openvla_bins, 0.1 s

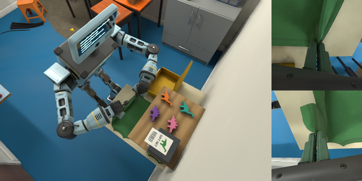R -148 170 1129, -17 31 93, 78 62 -6, 4. L 10 33 1261, -21 29 93, -78 -63 2, 4. Base. Camera 1936, -3 -46 -89

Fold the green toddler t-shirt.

132 130 126 130 125 129 3 129 129 127 130 127 129 3 128 128 128
